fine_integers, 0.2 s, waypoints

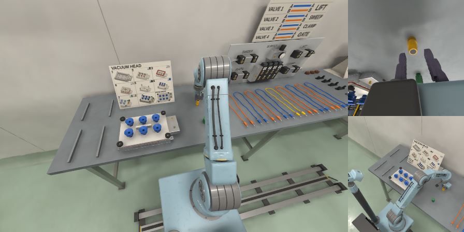R 630 -133 68, 0 0 -100, -9 -100 0, 35. Base. Camera 16 168 624, 65 -14 -75, -21 -98 0
62987,-13345,6765,-31340,1396,-8,3525,0,0,0

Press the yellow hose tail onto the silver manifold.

62968,-13444,4865,-31332,1409,7,3525,0,20,0
